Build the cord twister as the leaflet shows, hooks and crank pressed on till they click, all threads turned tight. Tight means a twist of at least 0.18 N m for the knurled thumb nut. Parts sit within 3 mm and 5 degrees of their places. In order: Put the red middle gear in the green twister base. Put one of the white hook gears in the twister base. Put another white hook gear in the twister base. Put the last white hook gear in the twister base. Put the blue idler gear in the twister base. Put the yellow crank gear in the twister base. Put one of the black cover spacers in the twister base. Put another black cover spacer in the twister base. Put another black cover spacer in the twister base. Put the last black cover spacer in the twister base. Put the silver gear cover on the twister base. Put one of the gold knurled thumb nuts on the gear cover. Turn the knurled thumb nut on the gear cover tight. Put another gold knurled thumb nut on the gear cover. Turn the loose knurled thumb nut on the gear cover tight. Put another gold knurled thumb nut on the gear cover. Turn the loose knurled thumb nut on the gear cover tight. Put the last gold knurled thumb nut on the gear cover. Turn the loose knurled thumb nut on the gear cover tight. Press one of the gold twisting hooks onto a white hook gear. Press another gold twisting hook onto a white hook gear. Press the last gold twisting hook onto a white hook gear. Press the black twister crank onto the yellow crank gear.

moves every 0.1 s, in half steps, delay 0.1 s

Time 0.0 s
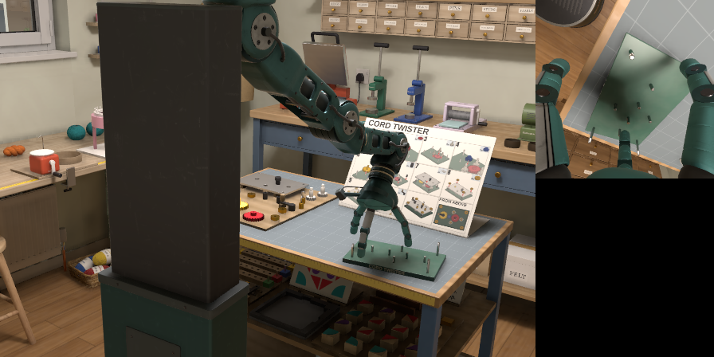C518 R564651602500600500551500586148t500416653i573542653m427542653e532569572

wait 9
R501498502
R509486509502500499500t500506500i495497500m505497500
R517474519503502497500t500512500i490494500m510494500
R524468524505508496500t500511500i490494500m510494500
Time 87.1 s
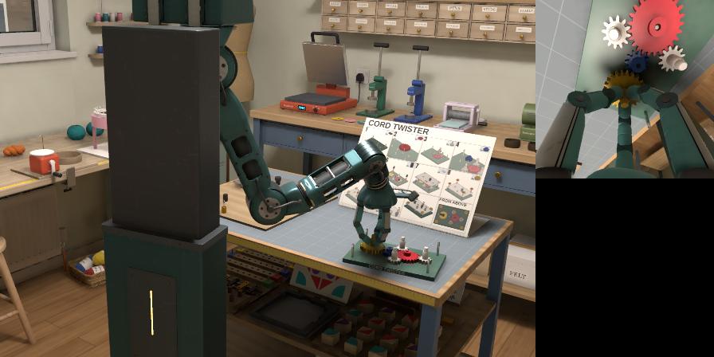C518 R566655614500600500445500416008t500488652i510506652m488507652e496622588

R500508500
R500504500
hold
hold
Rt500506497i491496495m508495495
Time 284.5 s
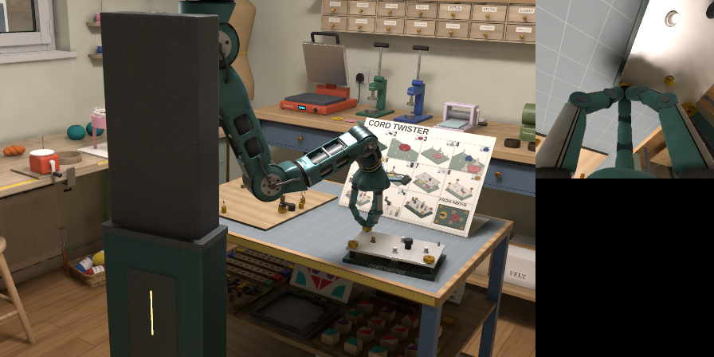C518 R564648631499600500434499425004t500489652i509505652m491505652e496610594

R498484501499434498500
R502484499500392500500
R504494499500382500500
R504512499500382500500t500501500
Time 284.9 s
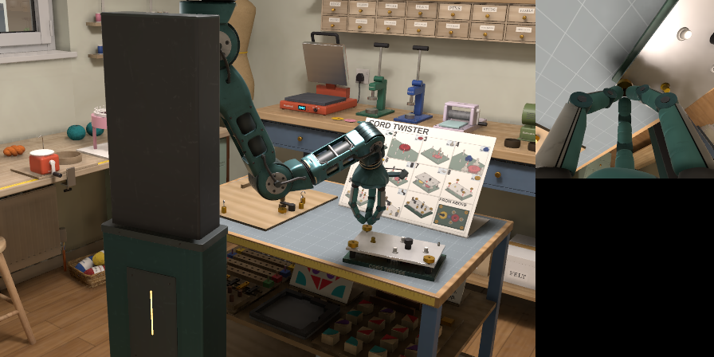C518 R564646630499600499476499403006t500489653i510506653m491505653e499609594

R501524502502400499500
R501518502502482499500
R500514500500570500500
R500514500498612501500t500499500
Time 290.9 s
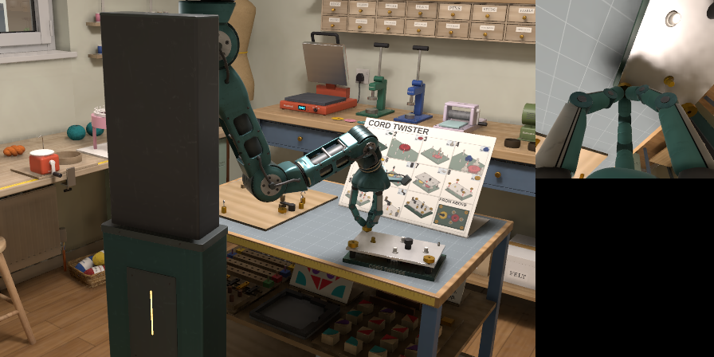C518 R564649631499600500428499430004t500490652i509505652m491505652e494611595

R500484500500434500500t500499501
R504484499500394500500
R504494499500384500500
R502512499502382499500
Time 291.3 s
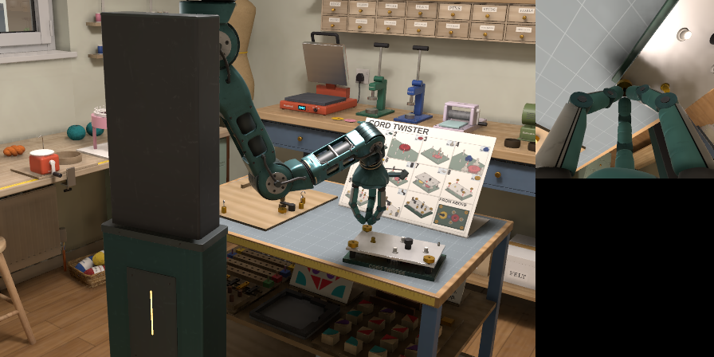C518 R564647630500600499486499401006t500489653i510506653m490506653e502608594

R501524502502398499500
R501518502500482500500
R500514500500570500500
R500514500500612500500
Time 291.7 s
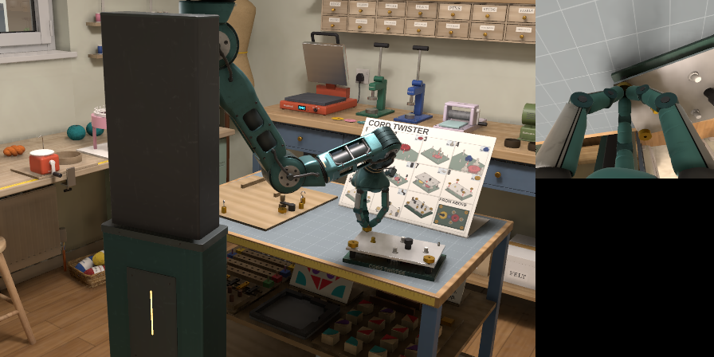C518 R564649630500600500504500400005t500489653i509505653m490506653e504606594

R500514500500620500500m501500500
R500512500500620500500
R501508502499604498500t500500499
R501496502499522498500
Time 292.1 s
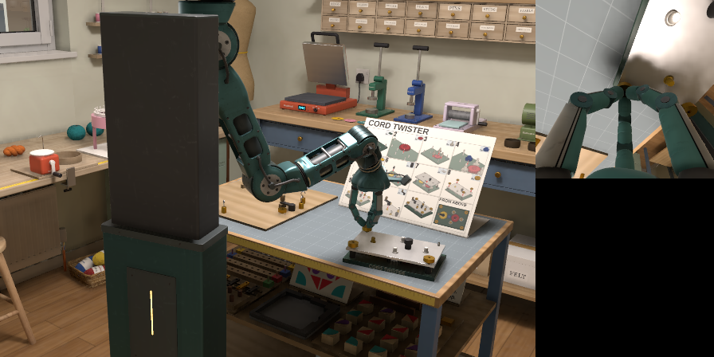C518 R564649631499600500428500430005t500489652i509505653m491505653e494611594

R500484500500434500500
R504484499500394500500t500500501
R504494499500384500500t500500501
R502512499502382499500
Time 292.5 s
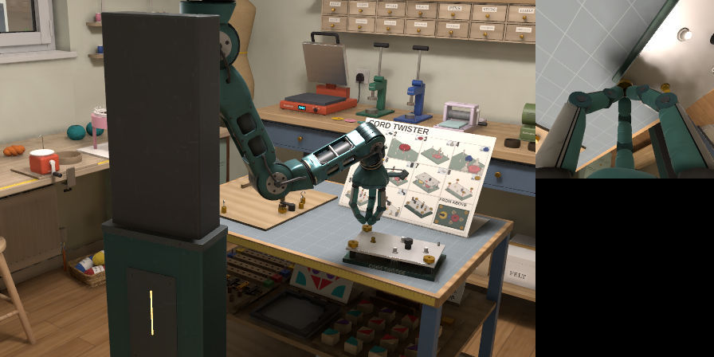C518 R564647630499600499486499401005t500489653i510506653m491505653e502608594

R501522502502398499500
R501518502500482500500
R500514500500570500500
R500514500500610500500
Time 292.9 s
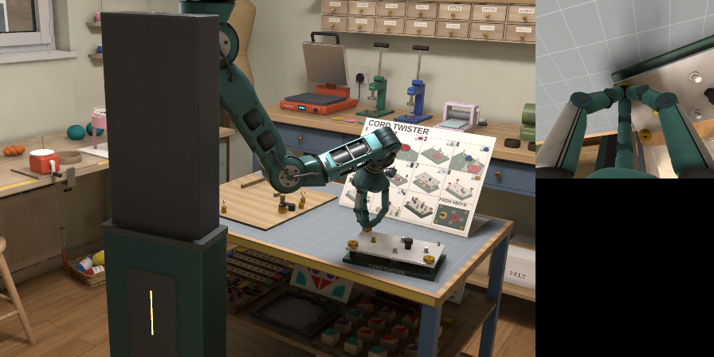C518 R564649630500600500504500400005t500490652i509505652m491505653e504606594

R500512500500620500500
R500510500498622501500
R500506500499606498500
R500494500499522498500
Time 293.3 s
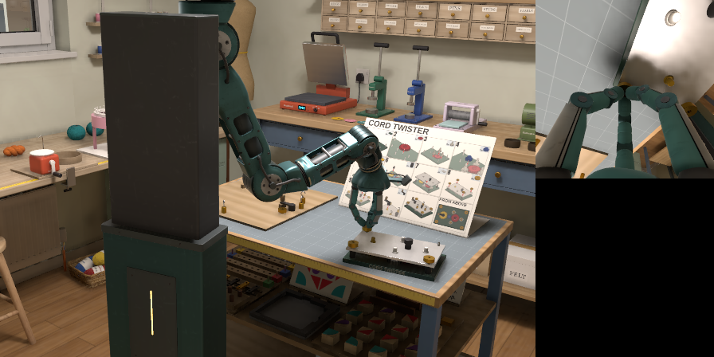C518 R564649631499600500428499431004t500490652i509505652m491505652e494611595

R500484500499434498500m499500500
R504484499499392498500
R504494499500382500500
R502512501502382501500
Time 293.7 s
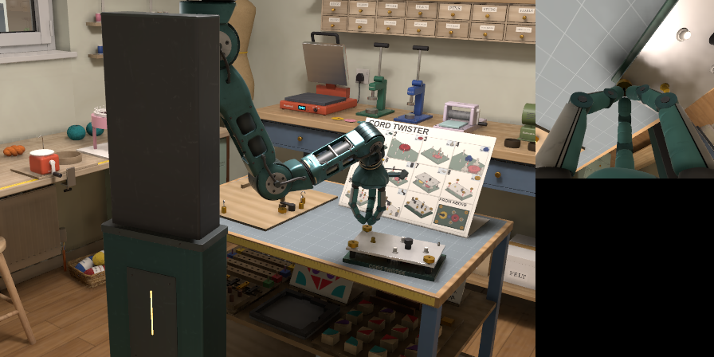C518 R564647630500600499487499401005t500489653i510506653m490506652e502608594

R501524504502400501500
R501518502502482499500
R500512500500570500500
R499512498498612501500
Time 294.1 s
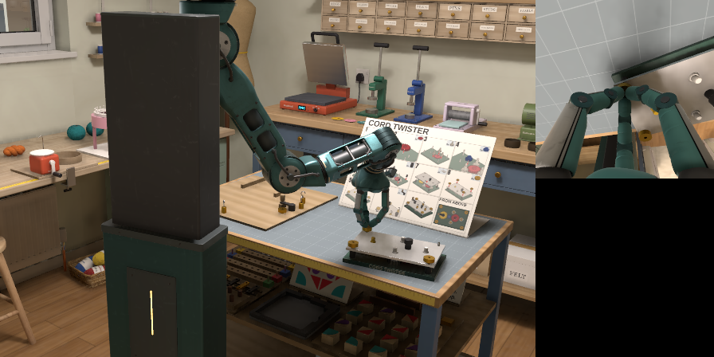C518 R564649631500600500504500400005t500490652i509505652m490506652e504606594

R498512499498620501500
R498510499499622498500
R498506501499606498500
R498494501500522500500t500498501m500500501
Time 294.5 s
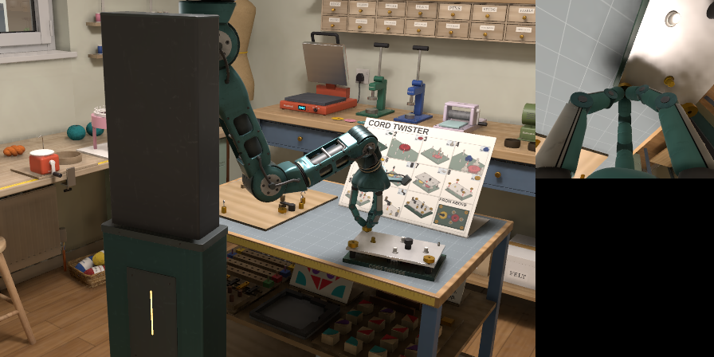C518 R564649631500600500428500431004t500490652i509505652m491505652e494611595

R500484500500432500500
R504484499499392498500t500499500
R504494499500384500500
R502512499500382500500t500501500
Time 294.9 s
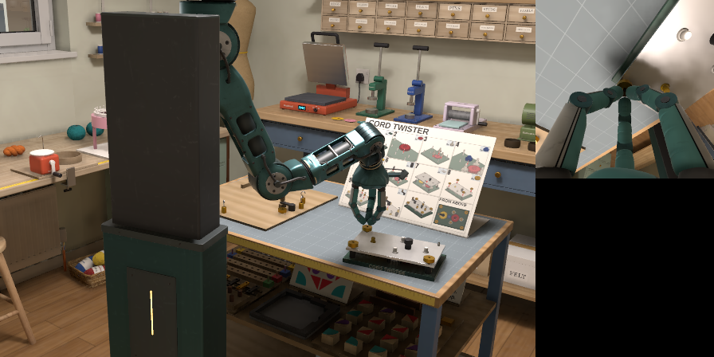C518 R564647630500600499486499401006t500488653i510506653m490506653e502608594

R501524502502398499500t500501500
R501518502502482501500
R500514500500570500500m500500499
R500514500500612500500
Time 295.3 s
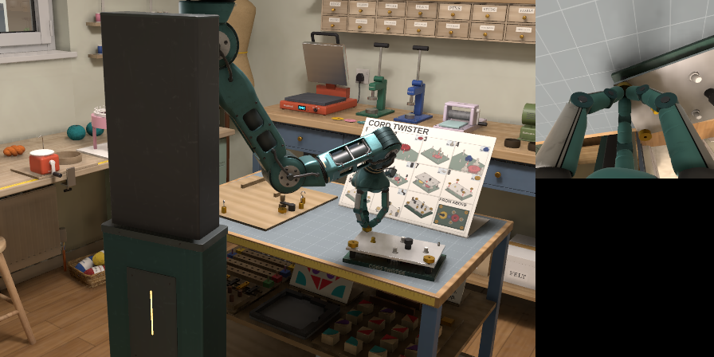C518 R564649630500600500504500400005t500490652i509505653m490505652e504606594

R500512500500620500500
R500510500498620501500t500499500
R500506500499604498500m500500501
R500494500499522498500
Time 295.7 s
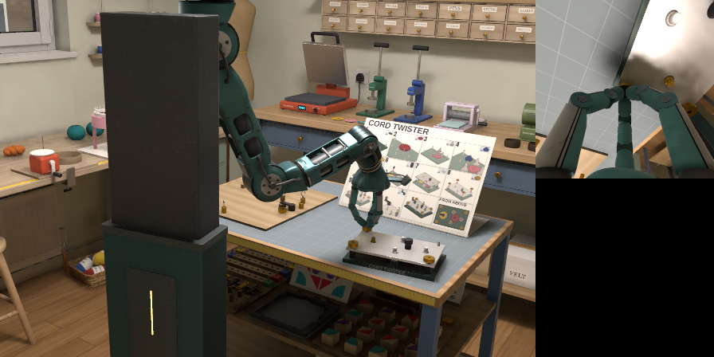C518 R564649631500600500428499430004t500490652i509505652m490506652e494611595

R498484501500434500500
R502484499500394500500
R504494499502384499500
R504512501502382499500
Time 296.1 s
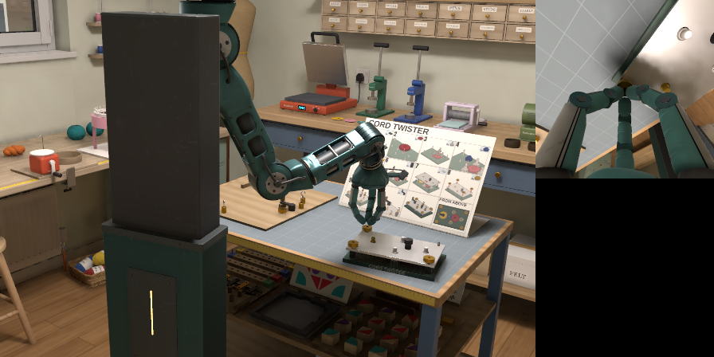C518 R564647630500600499486499401006t500489652i510506653m490505653e501608594

R501524502500390500500
R501516502500432500500
R501510502501476502500
hold
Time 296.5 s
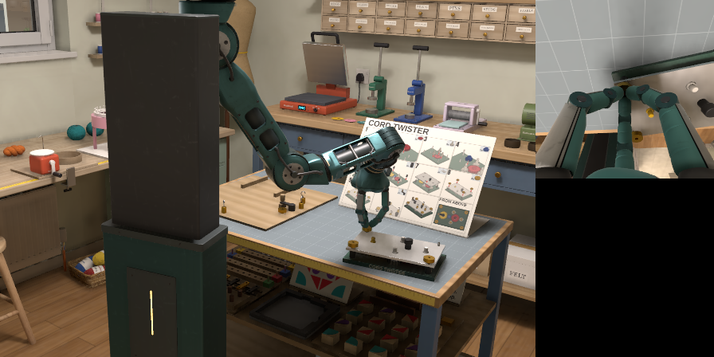C518 R564649630500600500538500408005t500489652i510505652m491505652e509603596

hold
R500512500500550500500
R500512500499600498500
R498512501499620498500
